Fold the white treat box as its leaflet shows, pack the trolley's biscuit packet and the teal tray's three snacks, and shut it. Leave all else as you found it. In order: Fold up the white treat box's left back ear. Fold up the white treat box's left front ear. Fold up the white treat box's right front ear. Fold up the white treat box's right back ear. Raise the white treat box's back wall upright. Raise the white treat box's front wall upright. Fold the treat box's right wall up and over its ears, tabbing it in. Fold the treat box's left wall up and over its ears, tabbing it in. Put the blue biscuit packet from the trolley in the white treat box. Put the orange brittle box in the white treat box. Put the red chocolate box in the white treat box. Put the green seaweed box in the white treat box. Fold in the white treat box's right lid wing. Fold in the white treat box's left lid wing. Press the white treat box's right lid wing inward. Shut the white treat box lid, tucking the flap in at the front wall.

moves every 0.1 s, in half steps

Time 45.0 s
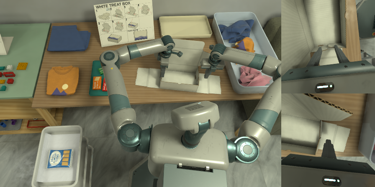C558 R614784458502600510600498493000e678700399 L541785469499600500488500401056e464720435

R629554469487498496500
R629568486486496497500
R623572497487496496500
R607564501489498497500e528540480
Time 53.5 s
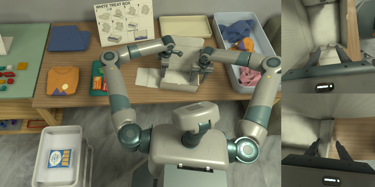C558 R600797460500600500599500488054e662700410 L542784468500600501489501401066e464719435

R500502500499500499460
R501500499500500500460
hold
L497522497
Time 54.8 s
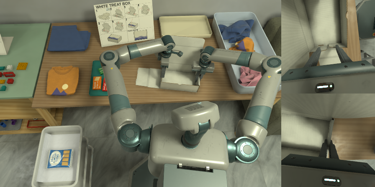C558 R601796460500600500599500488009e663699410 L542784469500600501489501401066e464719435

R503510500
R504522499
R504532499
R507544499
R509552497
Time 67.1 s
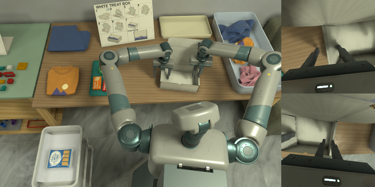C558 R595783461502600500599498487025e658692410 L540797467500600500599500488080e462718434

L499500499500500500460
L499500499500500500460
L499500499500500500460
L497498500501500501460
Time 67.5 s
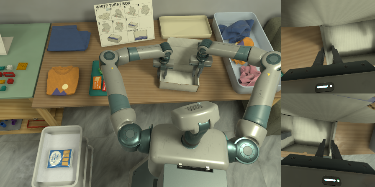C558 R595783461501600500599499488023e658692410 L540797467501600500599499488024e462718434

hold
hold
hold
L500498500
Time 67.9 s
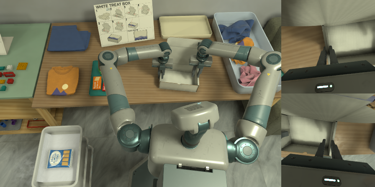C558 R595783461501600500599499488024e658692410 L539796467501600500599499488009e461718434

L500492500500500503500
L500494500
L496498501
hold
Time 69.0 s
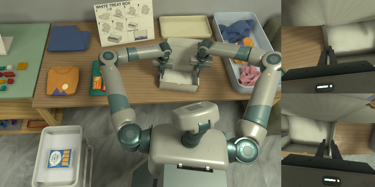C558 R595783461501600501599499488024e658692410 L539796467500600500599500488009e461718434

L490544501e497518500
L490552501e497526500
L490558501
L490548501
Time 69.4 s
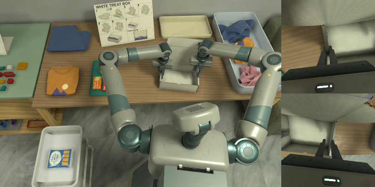C558 R595783461501600501599499488023e658693410 L539798467501600501599500488009e461718434

L493534499
L496522499
L496514499
L496512499
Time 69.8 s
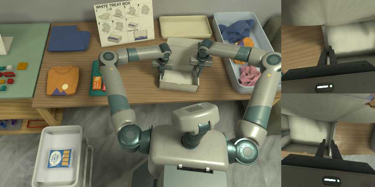C558 R595783461501600501599499488024e658693410 L539798467500600501599500488009e461719434

hold
hold
L497496497497500500515
L497478497
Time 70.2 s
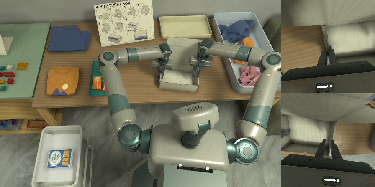C558 R595783461501600501599499488024e658693410 L539798467500600501599500488011e461719434

L499444499
L504412499
L514402497
L524414496e524448502
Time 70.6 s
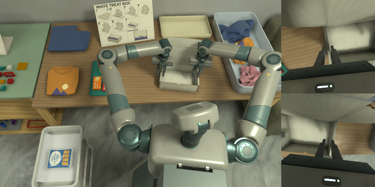C558 R595783461501600500599499488024e658692410 L539788467500600500599500488024e461714433

L531452495e531468506
L531492495e531492509
L523524495
R503516497 L513532499
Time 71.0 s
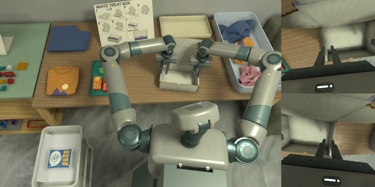C558 R595783461501600500599499488024e658692410 L543783467500600500599500488024e465710434

R503504497 L504512499
R503490497 L503496500500500500500
R503476497 L503478500
R503466497 L503462500
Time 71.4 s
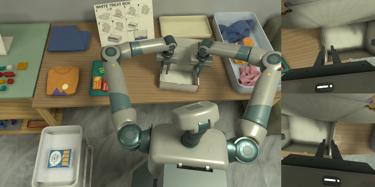C558 R595783461501600500599499488024e659692409 L544783467499600500599501488024e466710434

R500466497 L501462496
hold
hold
hold
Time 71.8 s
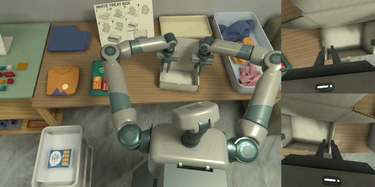C558 R595778461500600500599500488024e659690408 L544778466500600500599500488024e465708434

hold
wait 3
R501498496
hold
hold
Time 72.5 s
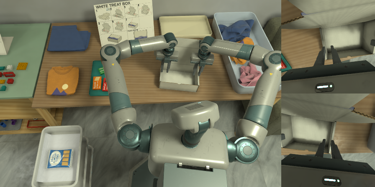C558 R595778461500600500599500488024e659690408 L544778467500600500599500488024e465708434

hold
hold
R503496494500494500540 L485488487500502500540
R507492490500486500540 L468476476500506500540
R514486483500474500540 L438464457500512500540
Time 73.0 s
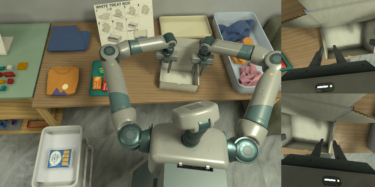C558 R596778460500600500600500490057e660690408 L542777465500600500599500487060e463707433

R520482478500464500519e524496485 L413460440500516500540e408480464
R524478473500456500500 L393470425500520500540e393486454
R527476473500452500500 L383482418500520500540e385494445
R530476473500452500500 L379492414499520501540e380504438
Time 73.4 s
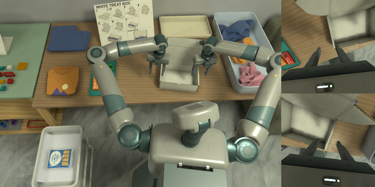C558 R599775457500600500599500512076e664689405 L528772456500600501597500478064e447704426

R530480476500452500500 L379496414499520501540e379510431
R534486481500452500500 L379498414499522501537e385512425
R537492486500452500500 L378498413499522501500
R540496492500452500500 L378498413499522501500
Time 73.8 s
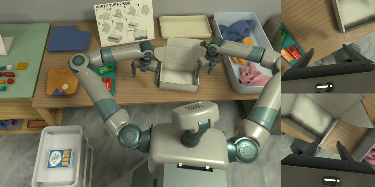C558 R604773454500600501593500537076e670689401 L509772443500600501594500467128e428706415

R542500495500452500500 L379498411499520501500
R544502499500452500500 L379498411497520500500
R544502499500452500500 L379498411499520501500
R545502500500452500500 L379498411499522501500
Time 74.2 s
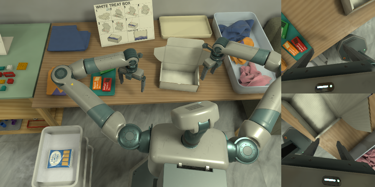C558 R611773453500600500580500560076e675692399 L490772429501600501590500456128e410709398

R544502499500450500500e527516485 L379498414499522501500
R547504499500452500500e524512485 L379498414499520501500
R547504499500452500500 L379498414499520501500
R547504499500452500500 L381498413499520501500
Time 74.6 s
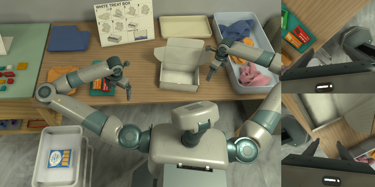C558 R618773454499600500561500579076e680694396 L470771416501600501584500446128e396715376

R547502499500452500500 L381498413499520501500
R545502500501452499500 L381498413499520501500
R545502500501452499500 L381498413499520501500
R544502499501452499500 L381498413499522501500
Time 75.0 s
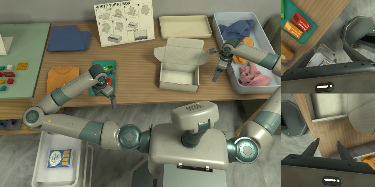C558 R625774454500600500538500592076e684697393 L452771403501600501578500437128e387723349

R544502499500454500500 L381498413499522501500e490560342
R538502499500460500500 L381498413500520503500e501554344
R530502499500470500500 L381500413500520503500e511540346
R518500499500480500500 L381500413499520501500e520508343
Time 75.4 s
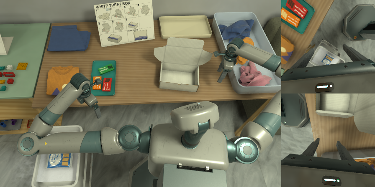C558 R631775454499600500516500599076e687699391 L433771390501600501570500429128e386731323

L378498413499520501500e528476340
L378496413500520503500e537450341
Re499500501 L378496413500520503500e545432349
L378496413500520503500e552414362
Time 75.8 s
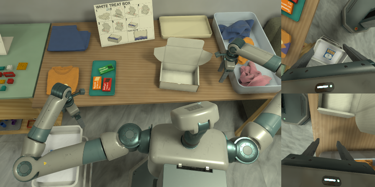C558 R632775454499600500512500599076e688700390 L414772377502600500562499421128e391727297

L379496414500522503500e553422380
R501500499 L379500414501522504500e550450403
L381508415501522504500e545484417
L383522415500524503500e539504431
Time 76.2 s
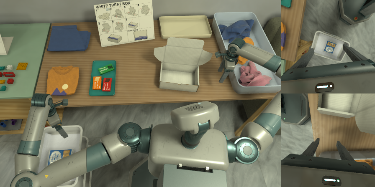C558 R632775454499600500512500599076e688699390 L395772364501600500552500414128e399718280

L388540417500524503500e534518441
L396562423500526503500e529530452
L407582431500528503500
L424604446500528503500
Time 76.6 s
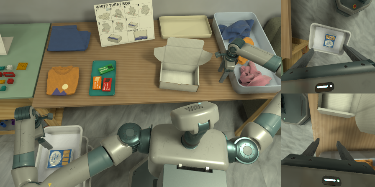C558 R632775454499600500512500599076e688699390 L378780352501600500539500408128e404721271

L441622457500526503500
L461634471500524503500e507548490
Re497494500 L475640480500524500500e504556499
L489644489500522500500e499560507
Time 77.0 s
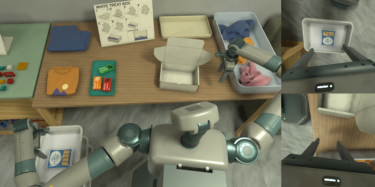C558 R632775454500600500512500599076e688700390 L369800346501600500526500404128e406728269

L494644494500522500500e497558511
L500646497501520501500e496556516
L501644499500520503500e497556514
L503642500501520501500e496554518
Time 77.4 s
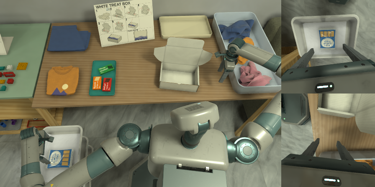C558 R632775454500600500512500599076e688699390 L368823345501600500515500401128e405737271

L503638500501518501500e496556521
L501618499501516501500e496548521
L501592499501512501500e497538517
L501556499e497526514
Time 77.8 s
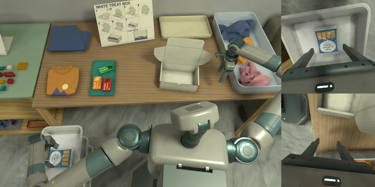C558 R632775454500600500512500599076e688699390 L369843345501600500506500400128e404745275

hold
hold
hold
hold
hold
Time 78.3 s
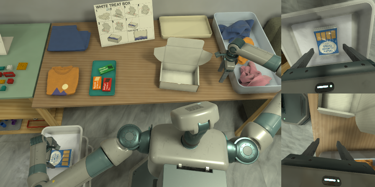C558 R632775454500600500512500599076e688699390 L369847345501600500504500400128e404747275

hold
hold
L503496500
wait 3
L504512499
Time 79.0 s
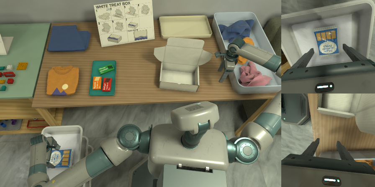C558 R632775454500600500512500599076e688699390 L369847346500600500504500400128e404747275

L507528499
L510550502
L511566503e500536517
L511568503e501542518
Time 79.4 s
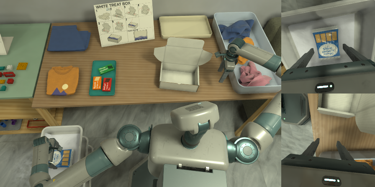C558 R632775454500600500512500599076e688699390 L370855346501600500504500400128e404749277

L508564500500498500500e503542517
L504554499
L501544499
L501528499
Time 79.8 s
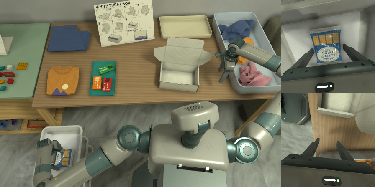C558 R632775454500600500512500599076e688699390 L371864346501600500505500400128e404755279

hold
hold
hold
hold
L501498499500500500460
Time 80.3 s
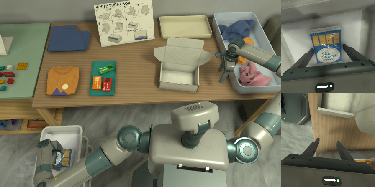C558 R632775454500600500512500599076e688699390 L371865346501600500505500400128e404756280

L501498499500500500460
L501498499500500500490
L501498499500500500490
hold
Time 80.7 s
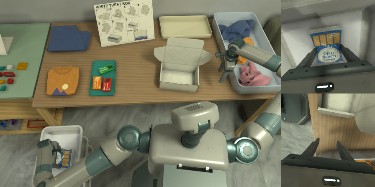C558 R632775454500600500512500599076e688699390 L371865346501600500505500400089e404756280

hold
hold
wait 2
L500488500
L500474500
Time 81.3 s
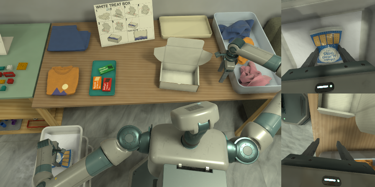C558 R632775454500600500512500599076e688699390 L371864346501600500505500400079e404756280

L500448500
L500426497e500462480
L501406499e500456477
L503396497e502454476
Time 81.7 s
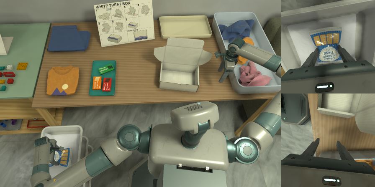C558 R632775454500600500512500599076e688698390 L371854346501600500505500400079e404751277

L501404499
L501422499
L501450499
L501472499
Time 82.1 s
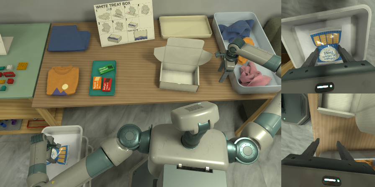C558 R632775454500600500512500599076e688699390 L371842346501600500505500400079e404744274

L501488499500500500500
hold
hold
hold
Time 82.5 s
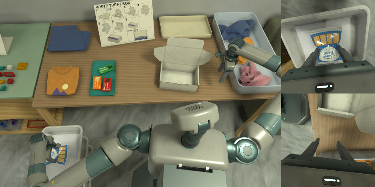C558 R632775454500600500512500599076e688699390 L371841346501600500505500400079e404744274

hold
hold
L501476499
L500450500e501482493
L500412503e503466486
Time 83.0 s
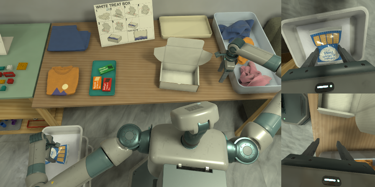C558 R632775454500600500512500599076e688699390 L371838346500600500505500400079e404742274

L501384507500498500500e502458487
L504364516500494500500e499450490
L505356523500490500500e491446503
L507354530500488500500e489448508
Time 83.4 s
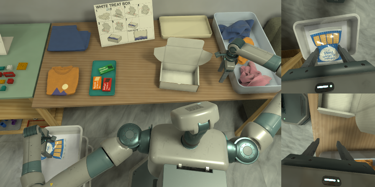C558 R632775454500600500512500599076e688699390 L371817349500600500509500400079e405735272

L507354533500488500500e484450518
L507354535500488500500e483456522
L507354535500488500500e480456528
L512356538500488500500e477458534
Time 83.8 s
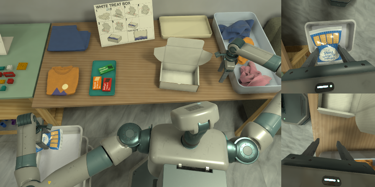C558 R632775454500600500512500599076e688698390 L372794355500600500516501401079e402728274

Re497500503 L521358541499488499500e476458538
L538366547500490500500e478440541
L556378554500492500500e480428542
L580400562e480434545
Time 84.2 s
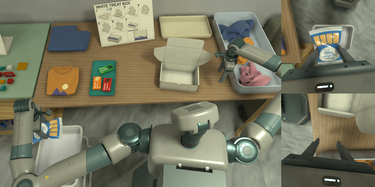C558 R632775454500600500512500599076e687699390 L377774362499600500521500402079e399719280

L600420567e481428549
L615448569501502499500e481444552
L625470568501504499500e478460561
L632486566503506497500e474486565
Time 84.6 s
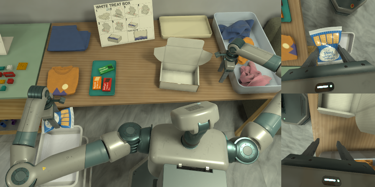C558 R632775454500600500512500599076e688698390 L395766374499600501520501402079e396710287

L635496566503506497500e470496578
L635500566503508497500e467504592
L635502566501508499500e464508606
L635502566501508499500e464518623
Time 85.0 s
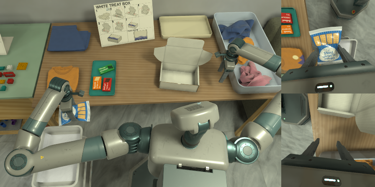C558 R632775454500600500512500599076e688698390 L416766384499600501517502401079e391710301

L637502565501508499500e465528638
L635502563503508497500
L635502563503508497500
L635504563501508499500
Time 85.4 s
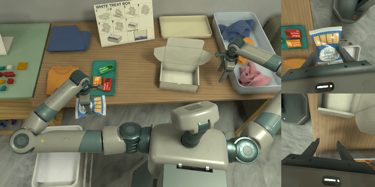C558 R632775454500600500512500599076e688698390 L437767395500600502512502401079e387714323

L637504565501508499500
L635504566501508499500
Re499500501 L635502566501508499500e538558712
L634500565501508499500
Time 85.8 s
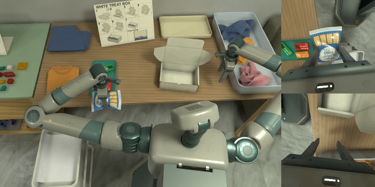C558 R632775454500600500512500599076e688698390 L458768405500600503508503400079e388723355

L635500563503508500500
L637500565503508500500e584530692
L637502565503508500500e592502673
L637502565501508499500e595478654
